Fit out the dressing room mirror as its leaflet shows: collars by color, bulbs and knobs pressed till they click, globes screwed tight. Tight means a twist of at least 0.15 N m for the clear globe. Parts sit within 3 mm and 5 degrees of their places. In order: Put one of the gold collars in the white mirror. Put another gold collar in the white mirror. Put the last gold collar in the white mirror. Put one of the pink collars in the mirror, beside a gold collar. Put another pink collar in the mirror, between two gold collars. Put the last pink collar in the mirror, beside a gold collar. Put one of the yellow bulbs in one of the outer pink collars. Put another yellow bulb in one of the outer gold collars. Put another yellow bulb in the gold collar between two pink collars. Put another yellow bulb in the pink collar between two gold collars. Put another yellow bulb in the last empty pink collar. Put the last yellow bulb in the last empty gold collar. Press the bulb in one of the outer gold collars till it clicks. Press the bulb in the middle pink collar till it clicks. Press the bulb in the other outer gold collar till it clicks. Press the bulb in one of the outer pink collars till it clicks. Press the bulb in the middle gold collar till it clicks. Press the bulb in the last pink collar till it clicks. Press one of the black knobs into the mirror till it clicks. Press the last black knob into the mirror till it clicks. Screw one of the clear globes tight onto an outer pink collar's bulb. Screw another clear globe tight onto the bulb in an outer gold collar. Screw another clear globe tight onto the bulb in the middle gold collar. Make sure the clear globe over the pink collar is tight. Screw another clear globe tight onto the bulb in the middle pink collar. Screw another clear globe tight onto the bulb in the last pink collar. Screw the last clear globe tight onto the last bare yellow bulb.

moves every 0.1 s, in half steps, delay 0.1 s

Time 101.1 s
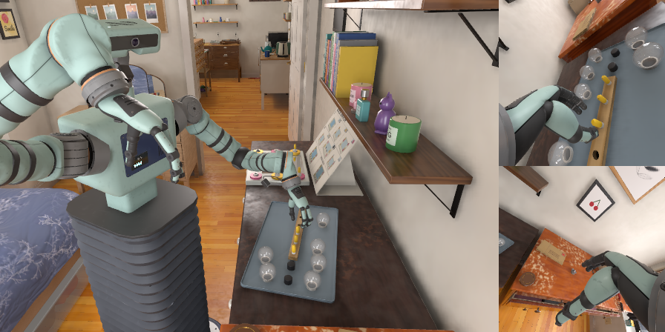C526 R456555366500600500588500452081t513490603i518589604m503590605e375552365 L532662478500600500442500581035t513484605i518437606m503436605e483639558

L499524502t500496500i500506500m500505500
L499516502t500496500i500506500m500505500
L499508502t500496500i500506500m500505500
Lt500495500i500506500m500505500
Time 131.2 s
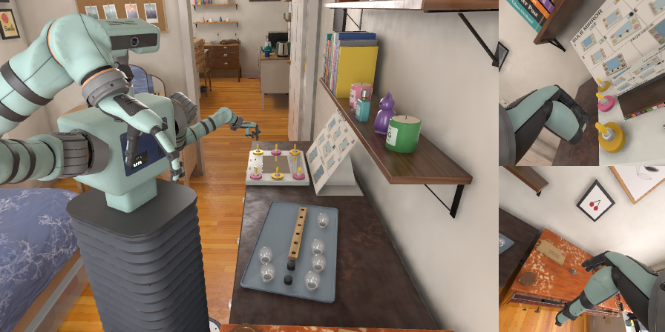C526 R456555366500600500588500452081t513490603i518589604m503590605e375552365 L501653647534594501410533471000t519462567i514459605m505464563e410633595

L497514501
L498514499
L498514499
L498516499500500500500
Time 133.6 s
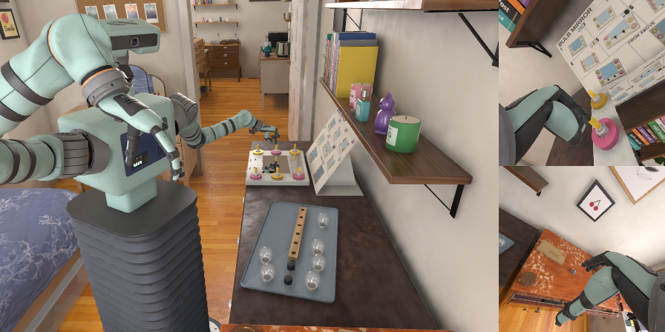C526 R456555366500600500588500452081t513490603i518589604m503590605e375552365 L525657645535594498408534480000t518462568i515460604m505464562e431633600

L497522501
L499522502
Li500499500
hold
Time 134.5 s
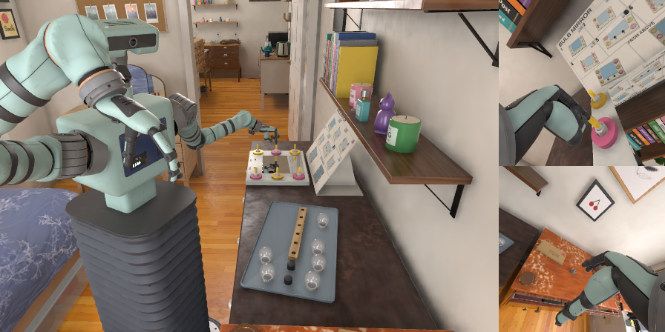C526 R456555366500600500588500452081t513490603i518589604m503590605e375552365 L525658645535594498408534479000t518462568i514458605m505464562e432633599

L519470500i500503499
L540476497i500501500
L563484495i500501500
L578490493
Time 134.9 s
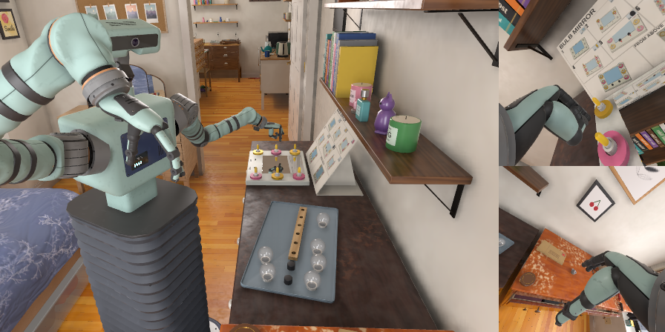C526 R456555366500600500588500452081t513490603i518589604m503590605e375552365 L533653645535594498408533480000t518462568i514460605m505464562e436631602

L581498495
L563508498
L537514498
L515512498
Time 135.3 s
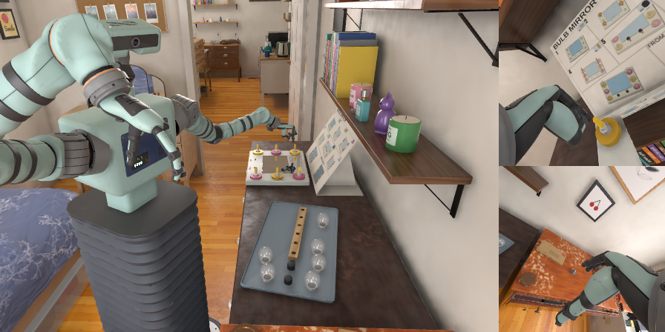C526 R457555366500600500588500452081t513490603i518589604m503590605e375552365 L548655644534594498408533480000t518462568i515460604m505464562e451627601

L501510498
L496512500
L498514499
L498518499
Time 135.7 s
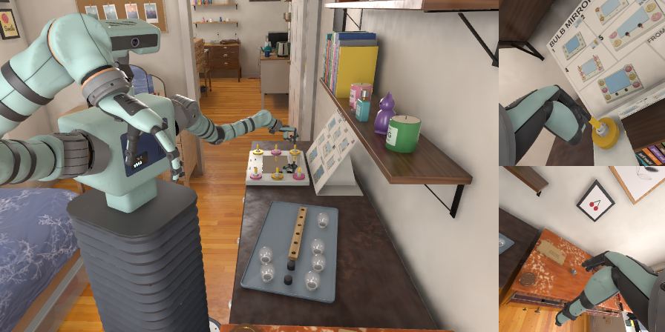C526 R456555366500600500588500452081t513490603i518589604m503590605e375552365 L549658644535594498408534480000t518462568i514460605m505464562e454628600

L497522501
L499522502i500501500
hold
Li500502499
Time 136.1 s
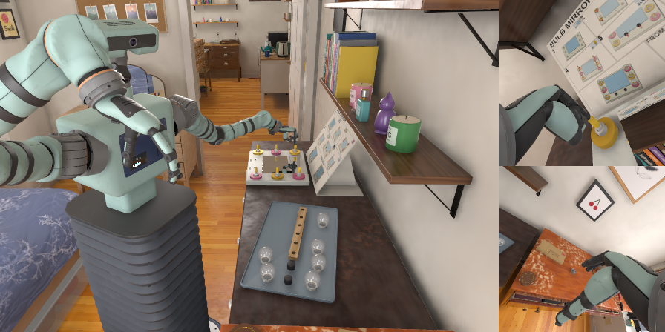C526 R455555365500600500588500452081t513490603i518589604m503590605e375552365 L549658644536593499409535480000t518462568i514457605m505464562e454628599

Li501504499
L501518503
L501506503i501506498
L500488500
L500476488499502502500
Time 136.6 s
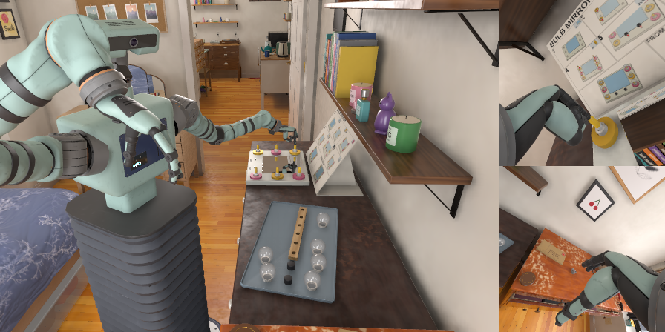C526 R456555366500600500588500452081t513490603i518589604m503590605e375552365 L549658644535594498408534480000t518462568i515460605m505464562e454628600

L496468469500504500500i500501500
L491474433500506500500i500498501e470522491
L491484399500510500500e465534480
L490492378498514499500e465536477
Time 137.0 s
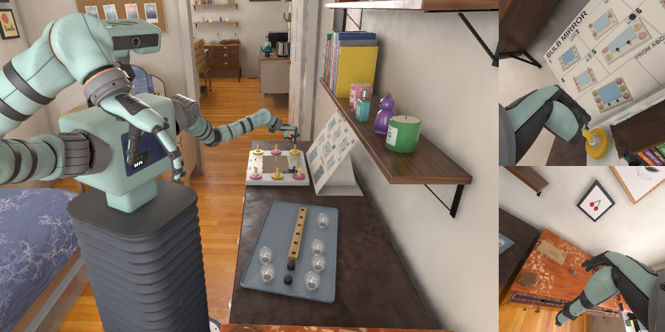C526 R456555366500600500588500452081t513490603i518589604m503590605e375552365 L549653633534594498407533483000t518462568i515461604m505464562e449630600

L491496369498518499500e468536475
L491498369497518501500e476532475
L491500369497518501500e481530474
L490498370498518499500e488528471
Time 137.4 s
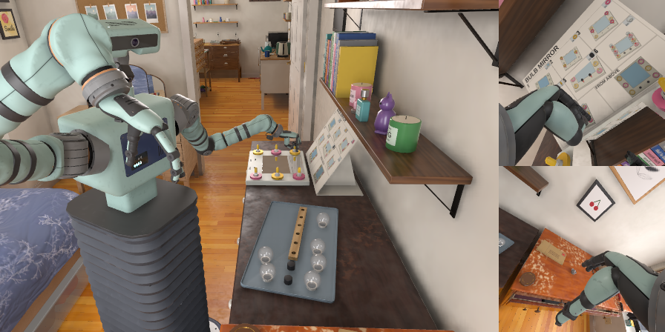C526 R456555366500600500588500452081t513490603i518589604m503590605e375552365 L547653605534594493406533494000t518462568i515460605m505464562e442638594

L491498376498516499500e494526468
L492504398497512501500e499524468
L493512425499508502500
L495514459
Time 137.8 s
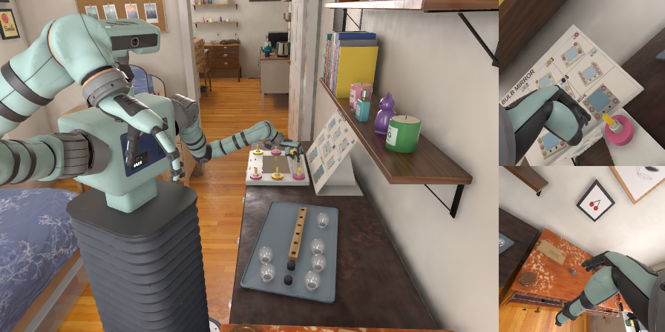C526 R456555366500600500588500452081t513490603i518589604m503590605e375552365 L545654582533594490406534502000t518462568i515460605m505464562e440644587

L497516486
L498518499498502499500
L499518502
L498518503
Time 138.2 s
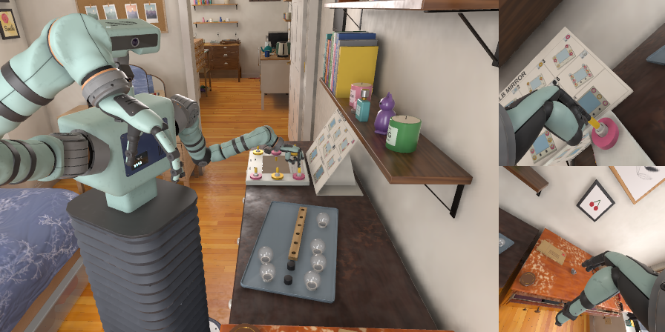C526 R456555366500600500588500452081t513490603i518589604m503590605e375552365 L545658577534594489406534504000t518462568i515459605m505464562e439647584

L499522502
L501522503i500502499
Li500503499
Li500505498
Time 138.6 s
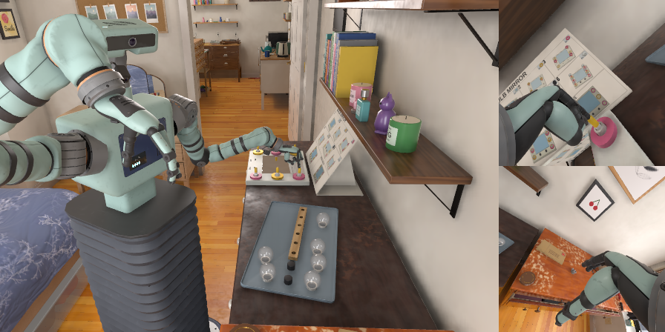C526 R455555365500600500588500452081t513490603i518589604m503590605e375552365 L544658576535593489407535504000t518462568i514456606m505464562e439647584

Li500503499
L504518505i500504499
L504506505
L502490504i500505499
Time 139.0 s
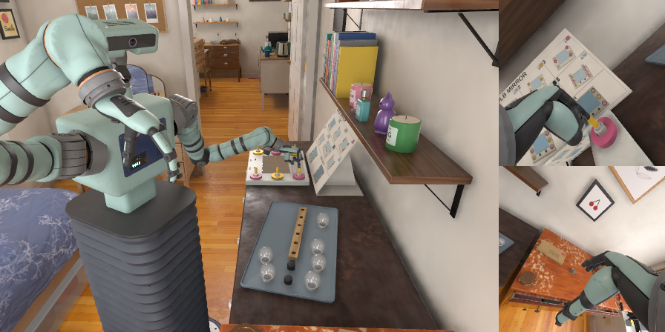C526 R455555366500600500588500452081t513490603i518589604m503590605e376552365 L544658576534593489406535504000t518462568i514456606m505464562e439647584

L495478504i501506498
L481470504i500503499
L453474503i500499500e464496508
L427482503e437500502
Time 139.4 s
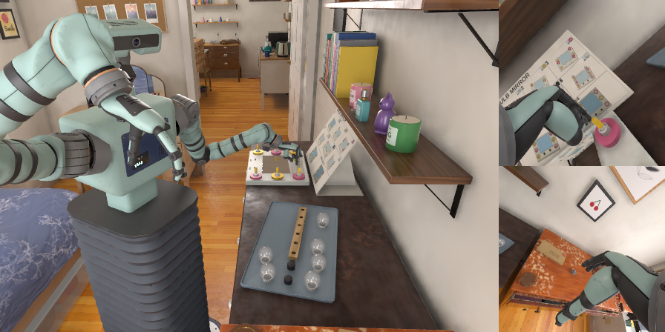C526 R457555366500600500588500452081t513490603i518589604m503590605e375552365 L543655577533594489406534504000t518462568i515462604m505464562e438645586

L414492505
L417502504
L438510504i500499500
L460516503
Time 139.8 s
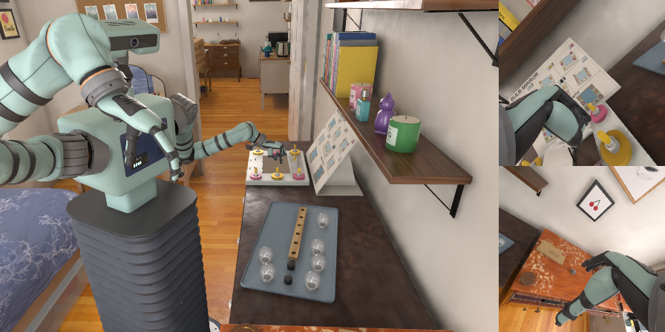C526 R456555366500600500588500452081t513490603i518589604m503590605e375552365 L525653578534594489406534504000t518463567i515462604m505464562e421645586

L480516502
L494514501i500499500
L499514502
L499516502
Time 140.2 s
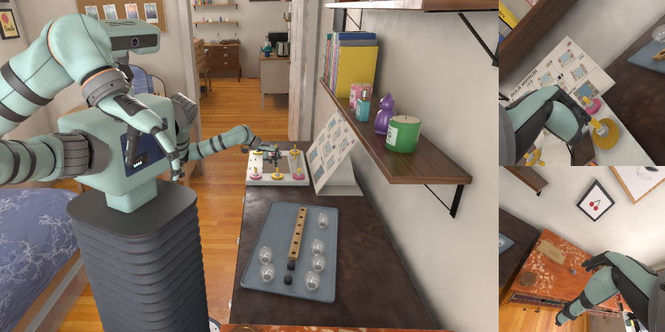C526 R456555366500600500588500452081t513490603i518589604m503590605e375552365 L521657578533594489406534504000t518463567i515462604m505464562e415645584

L499516502i500499500
L499522502
hold
Li499499500
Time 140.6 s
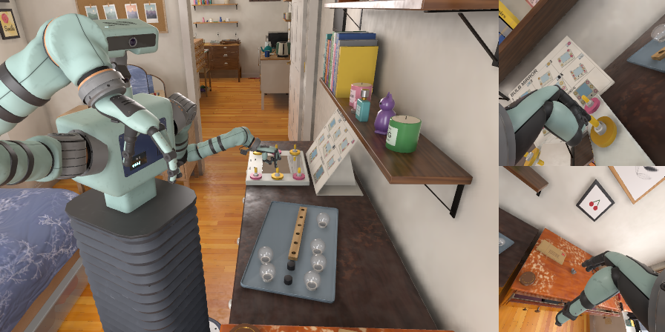C526 R455555366500600500588500452081t513490603i518589604m503590605e375552365 L520658578535593489406535504000t518463567i515460604m505464562e414645583

hold
hold
L505504503e505504496
L502488504e507498504
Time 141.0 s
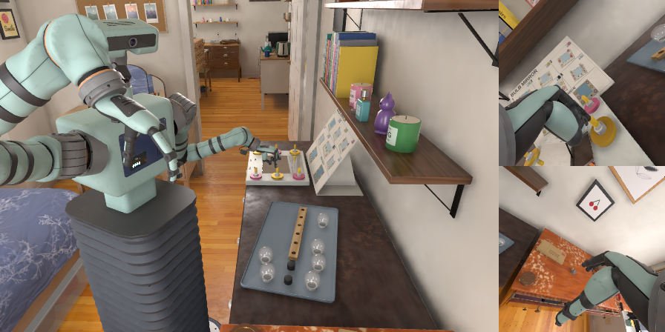C526 R455555366500600500588500452081t513490603i518589604m503590605e376552365 L520658578534593489406535504000t518463567i515460604m505464562e414645583

L491474504i500499500e494492510
L468468501i500499500e475484510
L432476502e437478498
L405488504i500499500e406470483
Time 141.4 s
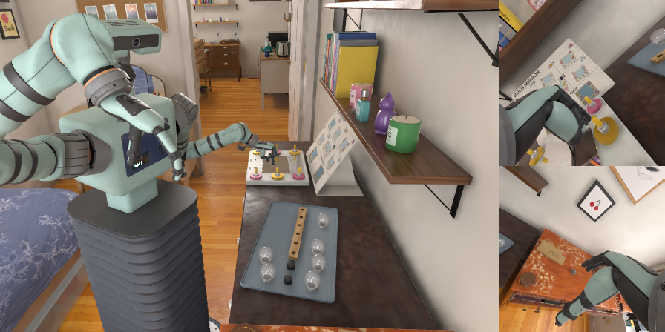C526 R457555366500600500588500452081t513490603i518589604m503590605e376552365 L516653579533594489406534504000t518463567i515462604m505464562e412644585

L410502504i500499500e406464480
L433514505i500499500e422456493
L463518505i499500500e453464503
L488518504i499500500e481480507
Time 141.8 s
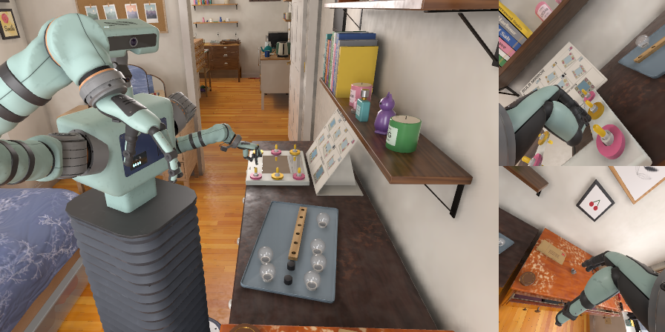C526 R455555366500600500588500452081t513490603i518589604m503590605e375552365 L499655579534594489406534504000t518463568i515462604m505464562e393636581

L499520502i500499501e493490507
L500518500i500498501e498494506
L500518500e499498502
L499522502e502504494
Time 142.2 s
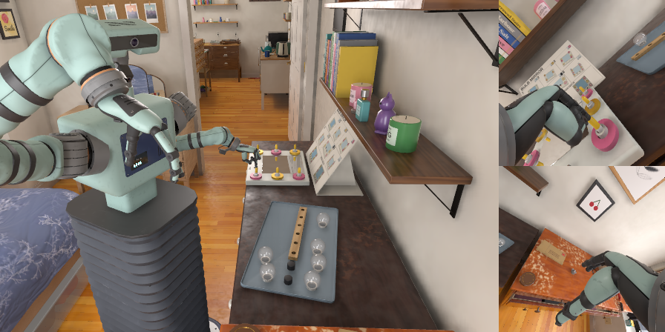C526 R456555366500600500588500452081t513490603i518589604m503590605e375552365 L498658579534593489406534504000t518463568i514459605m505464562e390633583

L501522503
hold
hold
Li500504499
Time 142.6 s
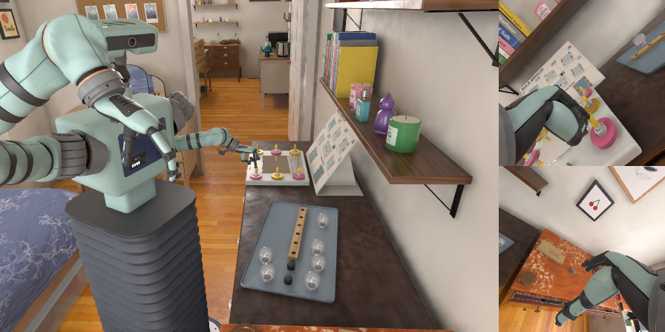C526 R455555366500600500588500452081t513490603i518589604m503590605e375552365 L498658579535593489407535504000t518463568i514456606m505464562e389632583

L505518503i500505499
L505504503
L505488503i501506498
L503472502
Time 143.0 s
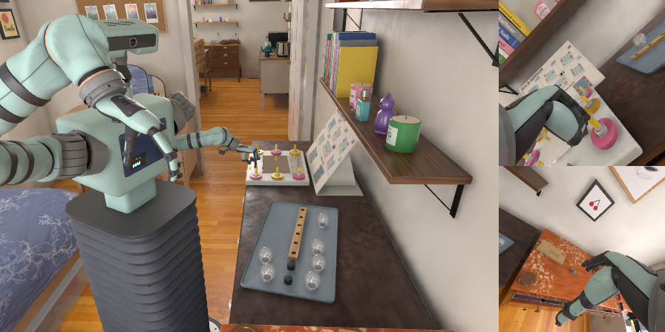C526 R456555366500600500588500452081t513490603i518589604m503590605e376552365 L498658579534594489406534504000t518463568i514460605m505464562e389632583

L502458501i500501500
L498456499i500498501
L498460499i500499501
L500476500i500499500
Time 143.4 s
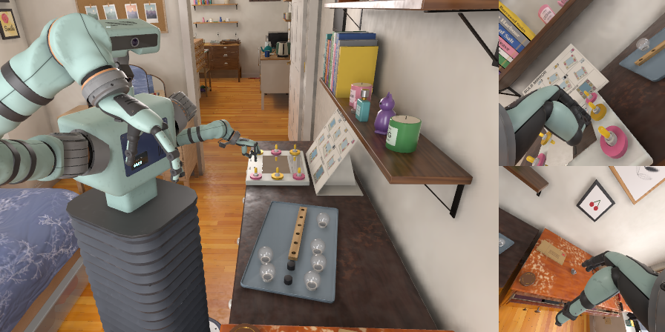C526 R456555366500600500588500452081t513490603i518589604m503590605e375552365 L498651580533594489406534504000t518463568i515461604m505464562e390629587

hold
hold
hold
hold
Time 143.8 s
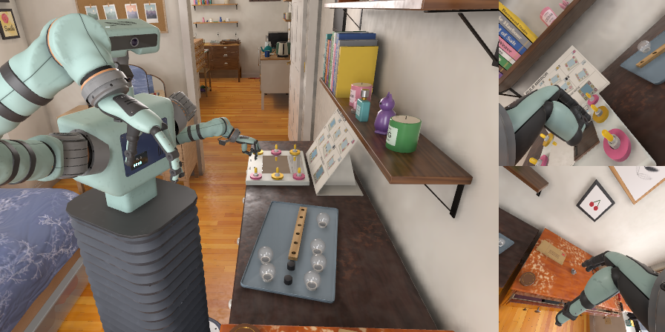C526 R456555366500600500588500452081t513490603i518589604m503590605e375552365 L499648580533594489406534504000t518463568i515460604m505464562e391628589

Lt500500501i499497501
Lt499502515i499485504m500499510
Lt497517532i500468504m499492527
Lt496536535i502461501m498468540
Lt496545523i503466497m499449533
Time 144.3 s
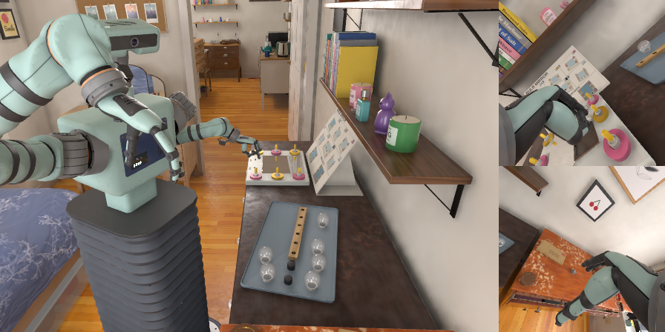C526 R456555366500600500588500452081t513490603i518589604m503590605e375552365 L498648579533594489406534504005t516468589i514440608m504462580e391628589

Lt498533508i504478496m499454517
Lt499518498m500476502
Lt500507498m500490499
hold
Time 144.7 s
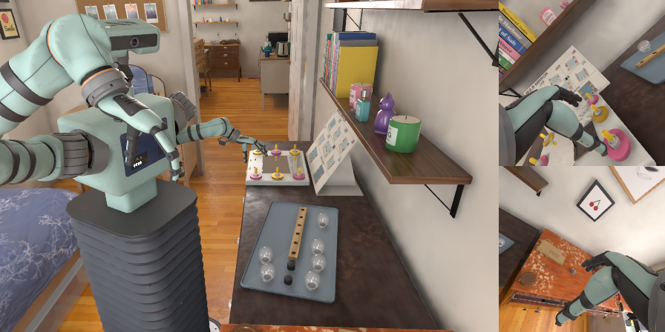C526 R456555366500600500588500452081t513490603i518589604m503590605e375552365 L498648579533594489406534504081t513508604i518412605m503414605e391628589

L504498493500502500500t500493501i500506501m500505500
L516498479502504501500t499488501i500512501m500512500
L533500459503510502500t499486501i500512501e548528507
L550500437503516502500t500496500i500503500m501500500e573538511
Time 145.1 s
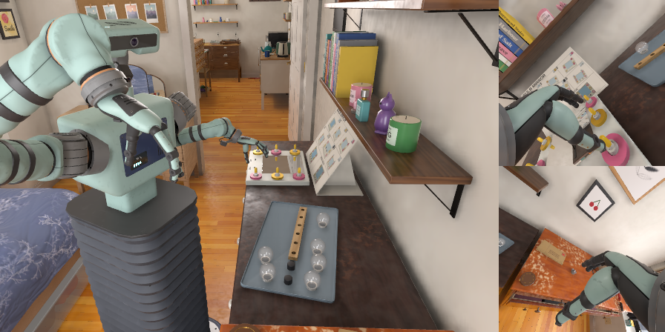C526 R456555366500600500588500452081t513490603i518589604m503590605e375552365 L501648576532594489406533507069t513501605i518420606m503420605e393629589

L562502418505522503500t500495500i500502500m500501500e596538516
L567502405505526503500t500499500m500503500e612534517
L569500399507530504500t500497500i500503500e623528512
L564500396507532504500i500504500m500505500
